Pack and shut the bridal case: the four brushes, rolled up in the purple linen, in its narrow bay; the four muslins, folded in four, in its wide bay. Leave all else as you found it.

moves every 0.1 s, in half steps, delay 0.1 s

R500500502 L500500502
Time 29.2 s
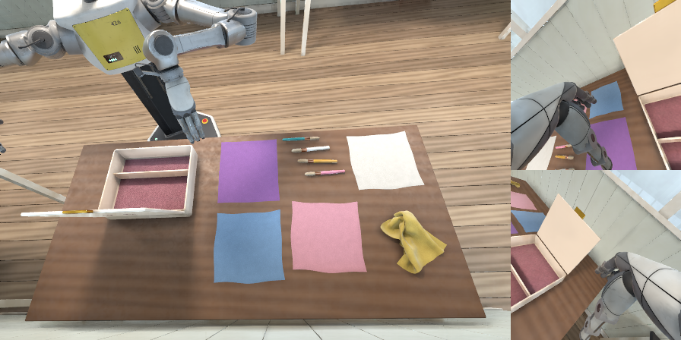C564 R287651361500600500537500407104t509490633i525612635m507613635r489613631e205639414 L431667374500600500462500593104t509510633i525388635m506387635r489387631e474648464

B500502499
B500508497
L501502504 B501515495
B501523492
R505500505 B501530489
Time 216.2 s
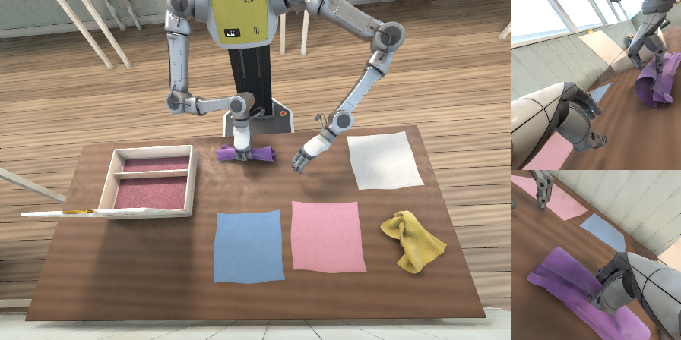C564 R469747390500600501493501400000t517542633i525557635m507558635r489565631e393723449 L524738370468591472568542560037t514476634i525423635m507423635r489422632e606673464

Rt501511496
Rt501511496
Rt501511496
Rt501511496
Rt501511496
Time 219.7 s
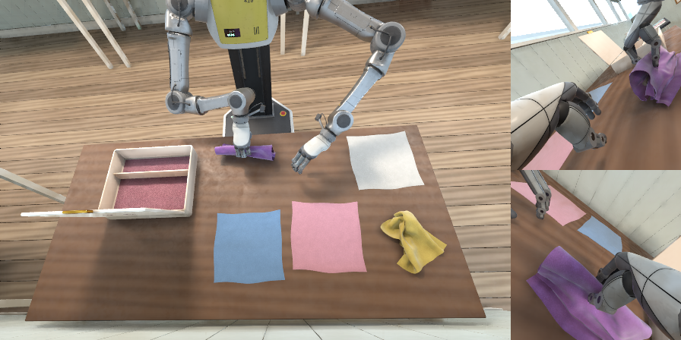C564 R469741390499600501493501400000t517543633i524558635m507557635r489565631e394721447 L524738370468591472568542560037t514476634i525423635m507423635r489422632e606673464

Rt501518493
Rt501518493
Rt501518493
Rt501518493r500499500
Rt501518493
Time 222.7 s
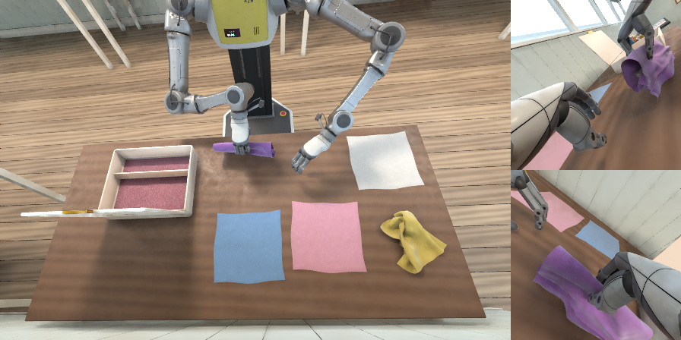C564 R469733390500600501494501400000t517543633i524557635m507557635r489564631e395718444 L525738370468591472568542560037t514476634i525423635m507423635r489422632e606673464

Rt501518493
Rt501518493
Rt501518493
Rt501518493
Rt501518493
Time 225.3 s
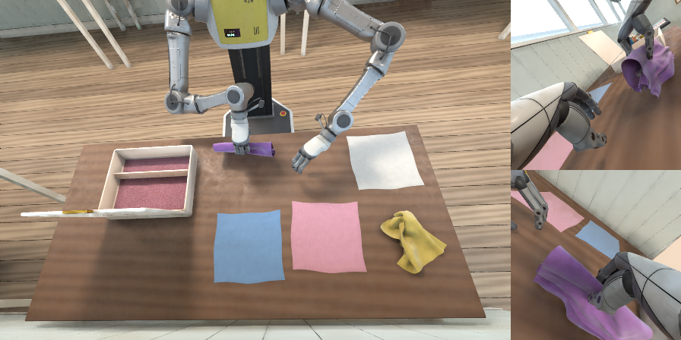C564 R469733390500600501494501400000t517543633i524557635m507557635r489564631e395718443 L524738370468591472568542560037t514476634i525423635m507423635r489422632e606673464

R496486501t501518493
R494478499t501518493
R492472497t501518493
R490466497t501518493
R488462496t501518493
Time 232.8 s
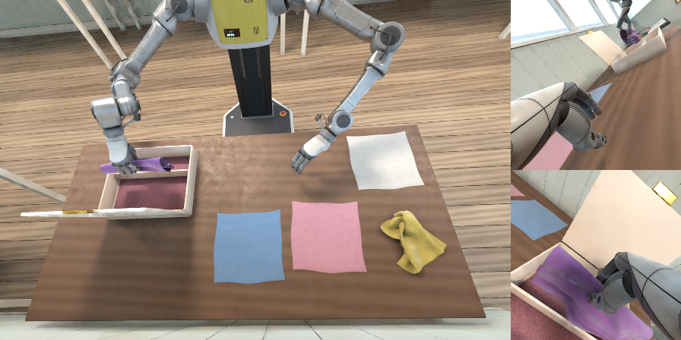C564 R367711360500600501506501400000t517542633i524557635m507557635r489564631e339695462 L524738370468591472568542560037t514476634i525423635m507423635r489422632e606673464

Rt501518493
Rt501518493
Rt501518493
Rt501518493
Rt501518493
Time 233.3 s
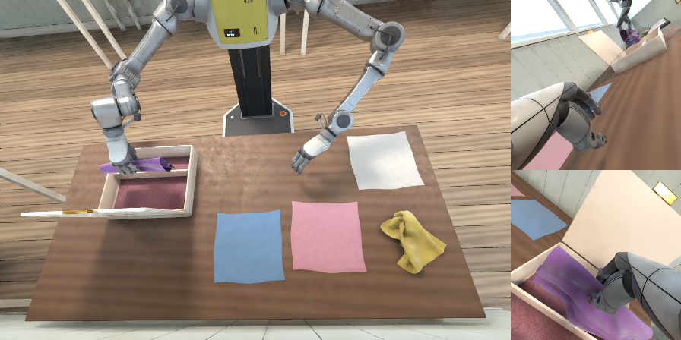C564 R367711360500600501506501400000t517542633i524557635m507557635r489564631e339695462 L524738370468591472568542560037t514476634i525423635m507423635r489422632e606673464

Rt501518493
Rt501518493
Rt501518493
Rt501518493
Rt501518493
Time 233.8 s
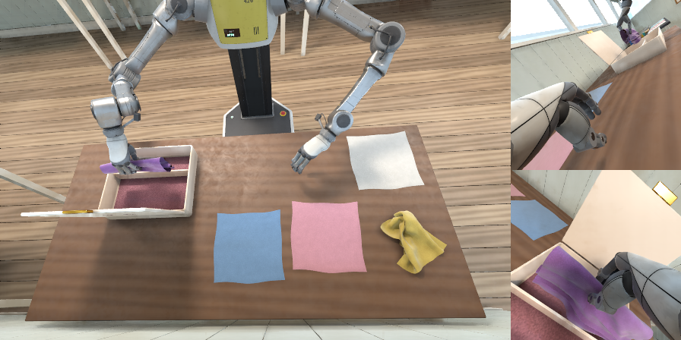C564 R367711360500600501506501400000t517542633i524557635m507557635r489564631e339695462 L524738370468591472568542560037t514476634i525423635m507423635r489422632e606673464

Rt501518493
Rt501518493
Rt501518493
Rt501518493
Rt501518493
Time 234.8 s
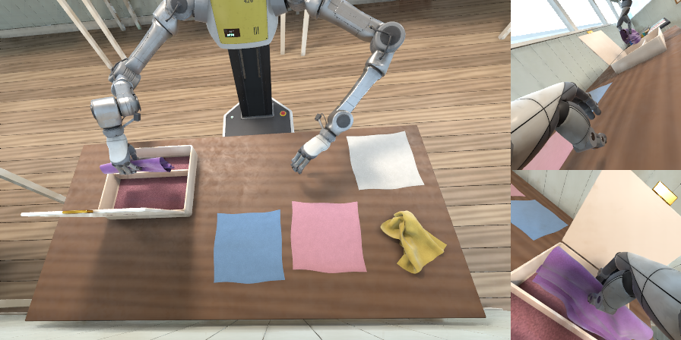C564 R367711360500600501506501400000t517542633i524557635m507557635r489564631e339695462 L524738370468591472568542560037t514476634i525423635m507423635r489422632e606673464

Rt501518493
Rt501518493
Rt501518493
Rt501518493
Rt501518493
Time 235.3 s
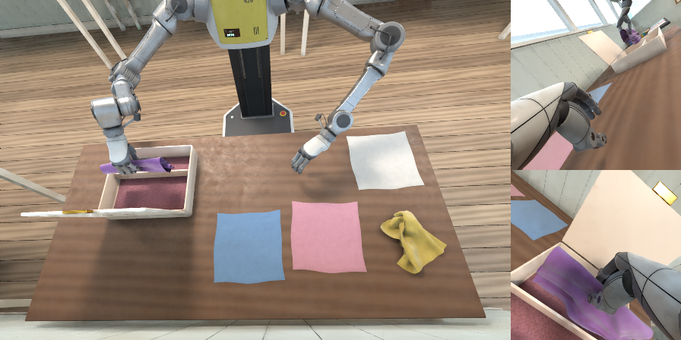C564 R367711360500600501506501400000t517542633i524557635m507557635r489564631e339695462 L524738370468591472568542560037t514476634i525423635m507423635r489422632e606673464

Rt501518493
Rt501518493
Rt501518493
Rt501518493
Rt501518493
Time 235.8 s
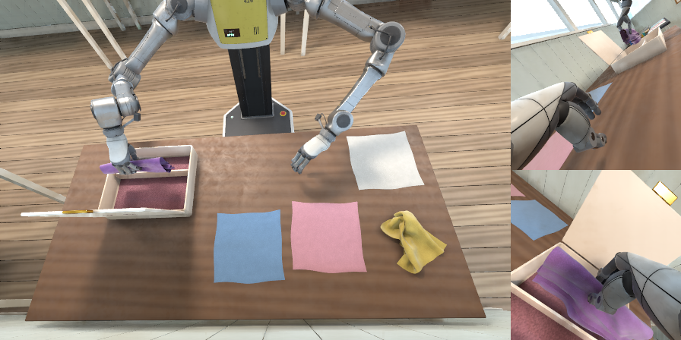C564 R367711360500600501506501400000t517542633i524557635m507557635r489564631e339695462 L524738370468591472568542560037t514476634i525423635m507423635r489422632e606673464

Rt501518493
Rt501518493
Rt501518493
Rt501518493
Rt501518493
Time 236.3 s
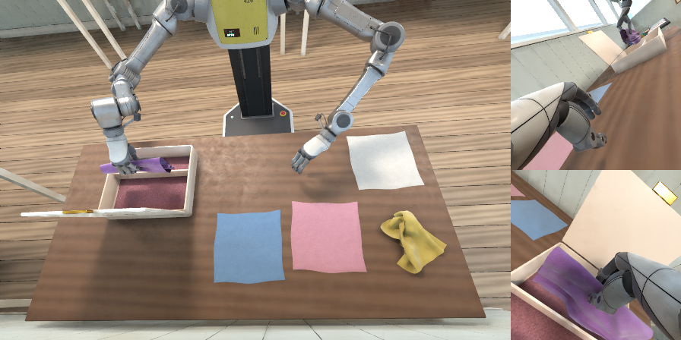C564 R367711360500600501506501400000t517542633i524557635m507557635r489564631e339695462 L524738370468591472568542560037t514476634i525423635m507423635r489422632e606673464

Rt501518493
Rt501518493
Rt501518493
Rt501518493
Rt501518493
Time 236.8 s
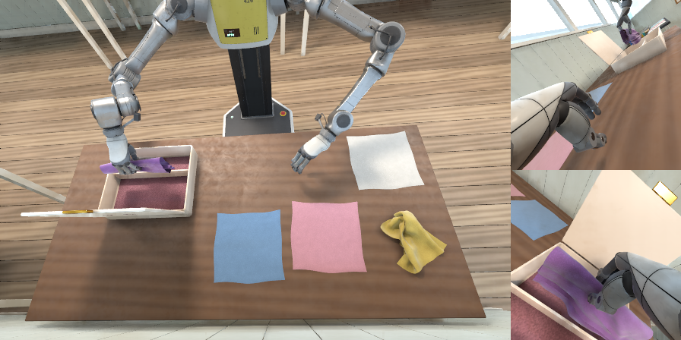C564 R367711360500600501506501400000t517542633i524557635m507557635r489564631e339695462 L524738370468591472568542560037t514476634i525423635m507423635r489422632e606673464

Rt501518493
Rt501518493
Rt501518493
Rt501518493
Rt501518493
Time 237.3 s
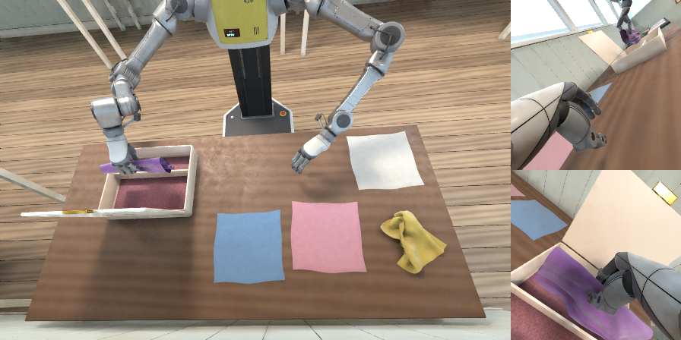C564 R367711360500600501506501400000t517542633i524557635m507557635r489564631e339695462 L524738370468591472568542560037t514476634i525423635m507423635r489422632e606673464

Rt501518493
Rt501518493
Rt501518493
Rt501518493
Rt501518493
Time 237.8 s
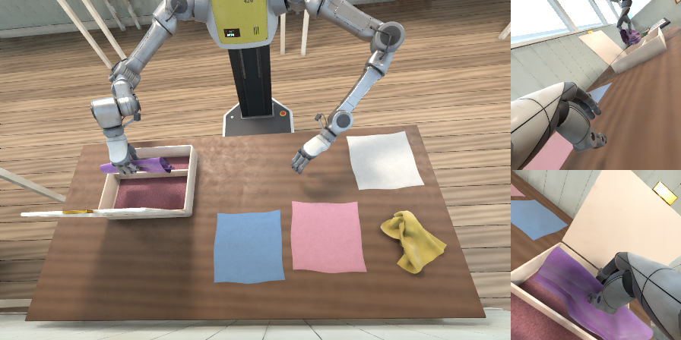C564 R367711360500600501506501400000t517542633i524557635m507557635r489564631e339695462 L524738370468591472568542560037t514476634i525423635m507423635r489422632e606673464

Rt501518493
Rt501518493
Rt501518493
Rt501518493
Rt501518493
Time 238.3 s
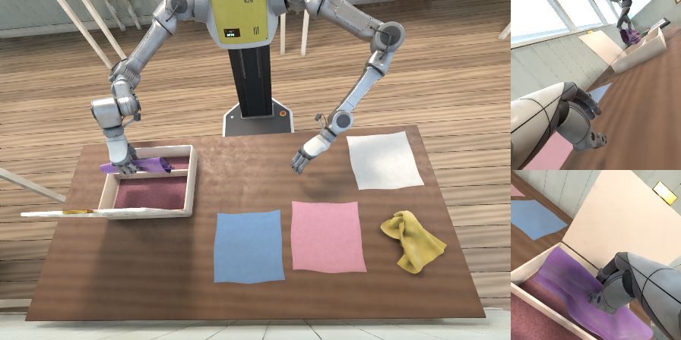C564 R367711360500600501506501400000t517542633i524557635m507557635r489564631e339695462 L524738370468591472568542560037t514476634i525423635m507423635r489422632e606673464

Rt501518493
Rt501518493
Rt501518493
Rt501518493
Rt501518493
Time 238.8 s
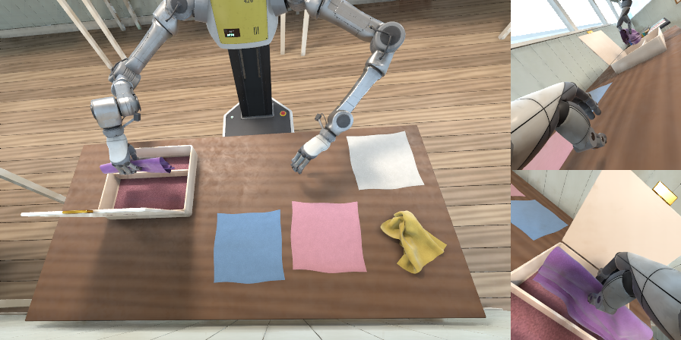C564 R367711360500600501506501400000t517542633i524557635m507557635r489564631e339695462 L524738370468591472568542560037t514476634i525423635m507423635r489422632e606673464

Rt501518493
Rt501518493
Rt501518493
Rt501518493
Rt501518493
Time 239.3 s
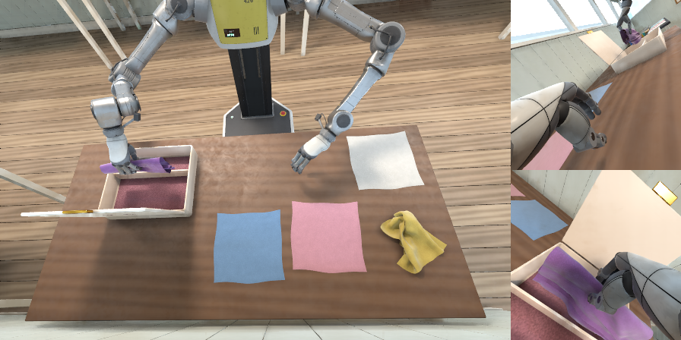C564 R367711360500600501506501400000t517542633i524557635m507557635r489564631e339695462 L524738370468591472568542560037t514476634i525423635m507423635r489422632e606673464

Rt501518493
Rt501518493
Rt501518493
Rt501518493
Rt501518493
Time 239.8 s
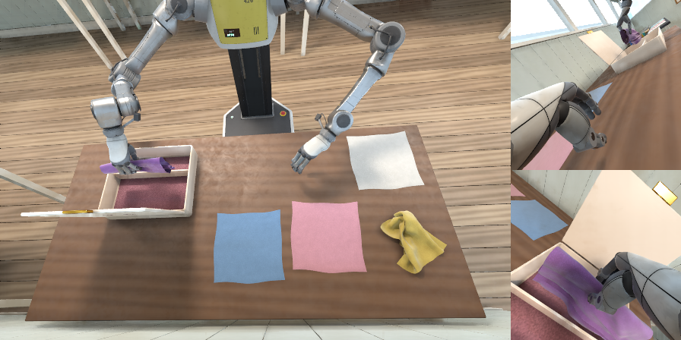C564 R367711360500600501506501400000t517542633i524557635m507557635r489564631e339695462 L524738370468591472568542560037t514476634i525423635m507423635r489422632e606673464

Rt501518493
Rt501518493
Rt501518493
Rt501518493
Rt501518493
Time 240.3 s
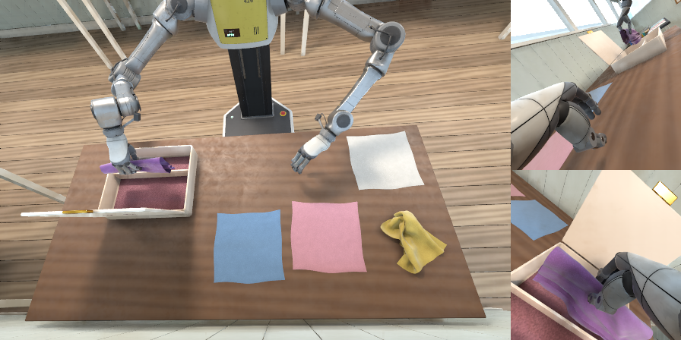C564 R367711360500600501506501400000t517542633i524557635m507557635r489564631e339695462 L524738370468591472568542560037t514476634i525423635m507423635r489422632e606673464

Rt501518493
Rt501518493
Rt501518493
Rt501518493
Rt501518493
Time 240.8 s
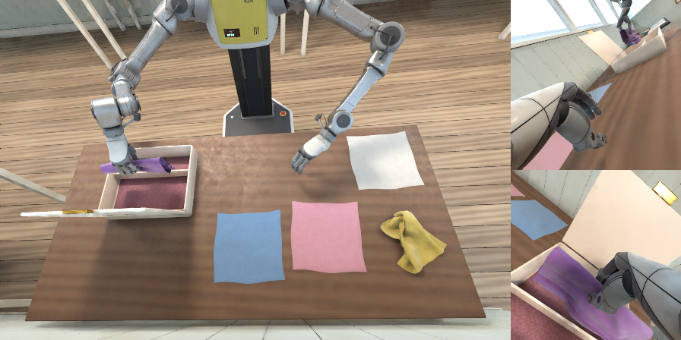C564 R367711360500600501506501400000t517542633i524557635m507557635r489564631e339695462 L524738370468591472568542560037t514476634i525423635m507423635r489422632e606673464

Rt501518493
Rt501518493
Rt501518493
Rt501518493
Rt501518493
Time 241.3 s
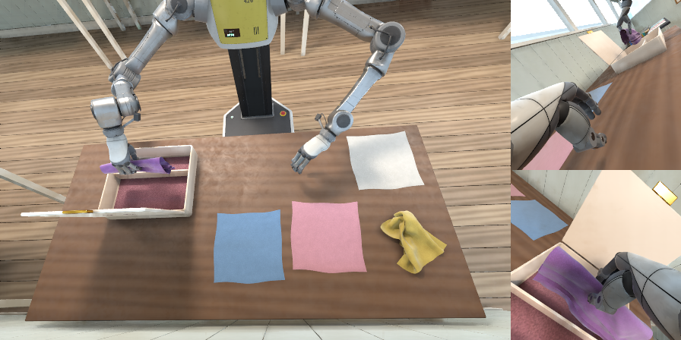C564 R367711360500600501506501400000t517542633i524557635m507557635r489564631e339695462 L524738370468591472568542560037t514476634i525423635m507423635r489422632e606673464

Rt501518493
Rt501518493
Rt501518493
Rt501518493
Rt501518493
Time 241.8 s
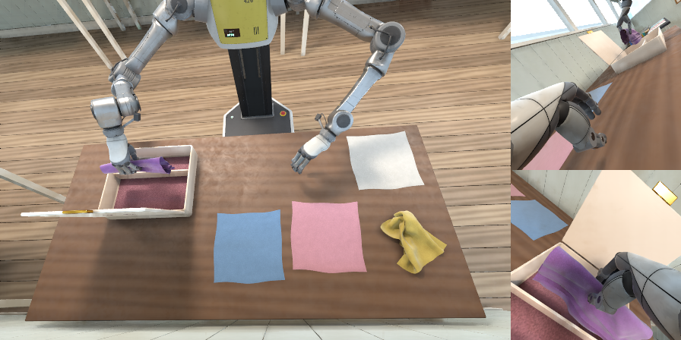C564 R367711360500600501506501400000t517542633i524557635m507557635r489564631e339695462 L524738370468591472568542560037t514476634i525423635m507423635r489422632e606673464

Rt501518493
R504500503t501518493
R508500503t501518493
R515498506t501518493
R525496510t501518493
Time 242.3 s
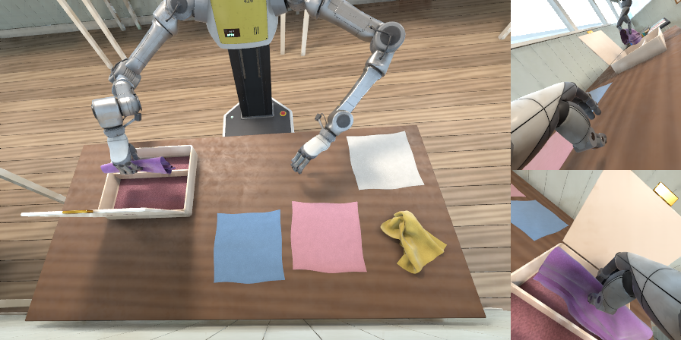C564 R369710361500600501506501400000t517542633i524557635m507557635r489564631e340695462 L524738370468591472568542560037t514476634i525423635m507423635r489422632e606673464

R535494513t501518493
R542492514500502500500t501518493
R546490515t501518493
R548492517t501518493
R550494517t501518493
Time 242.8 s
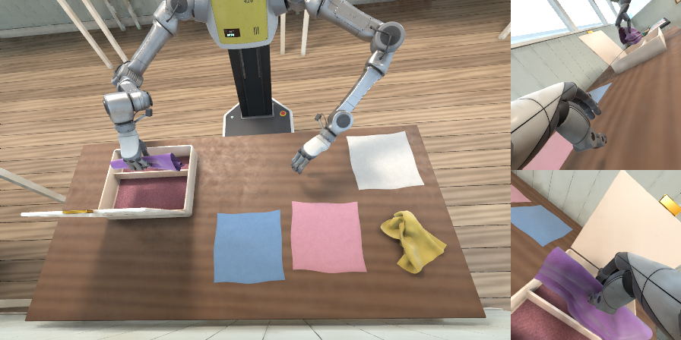C564 R379708364500600500505500400000t517542633i524557635m507557635r489564631e342697460 L524738370468591472568542560037t514476634i525423635m507423635r489422632e606673464

R552494517500500500500t501518493
R550494517t501518493
R550494517t501518493
R550496519t501518493
R550498519t501518493
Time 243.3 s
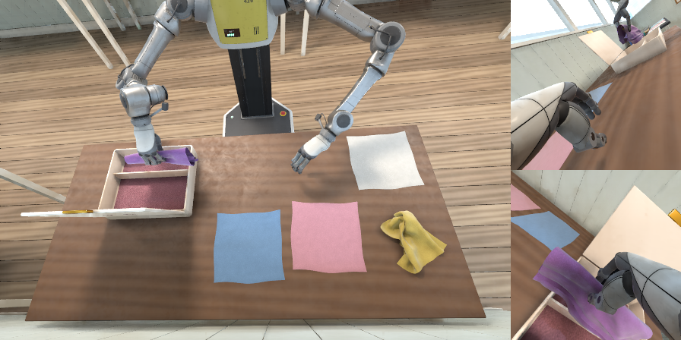C564 R395707368500600500505500400000t517542633i524557635m507557635r489564631e347699456 L524738370468591472568542560037t514476634i525423635m507423635r489422632e606673464

R550500519t501518493
R550500519t501518493
R550502521t501518493
R550502521t501518493
R550502521t501518493e521502483
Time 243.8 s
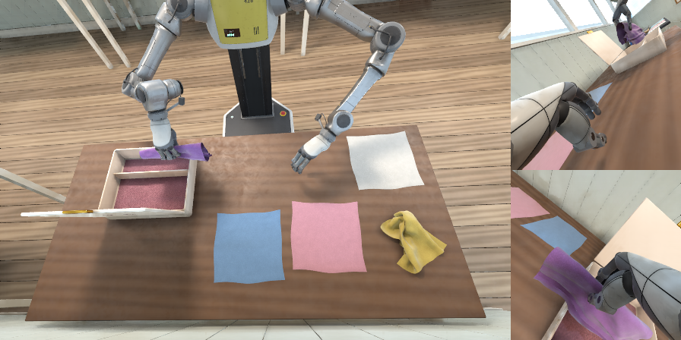C564 R408707373500600500505500400000t517542633i524557635m507557635r489564631e353702452 L524738370468591472568542560037t514476634i525423635m507423635r489422632e606673464

R550502521502500500500t501518493
R548502519t501518493
R550500519t501518493
R550502521t501518493
R550502521t501518493
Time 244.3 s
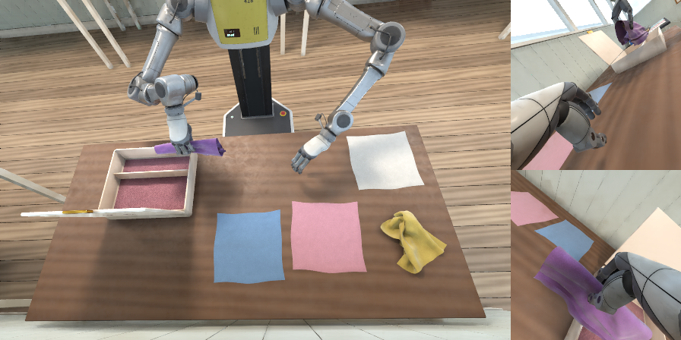C564 R422708378500600501505501400000t517542633i524557635m507557635r489564631e360704448 L524738370468591472568542560037t514476634i525423635m507423635r489422632e606673464

R548502521t501518493
R550502521t501518493e525498483
R548502519t501518493e515484480
R550500519t501518493e509476477
R550502521t501518493e510472475
